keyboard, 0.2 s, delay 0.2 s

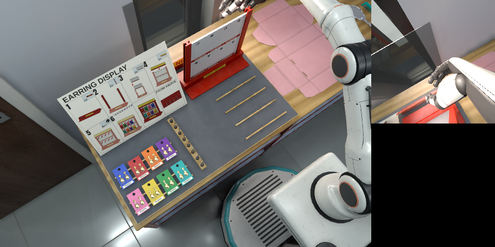R 163 889 836, -68 66 -33, 6 49 87, 32, tips 21 40 177, 34 93 178, 9 94 178, -14 57 94, -30 55 85. Base. Camera 1096, 0 93 36, 100 0 0

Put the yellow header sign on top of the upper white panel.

> a17 f16 s9 i3 q8 l6
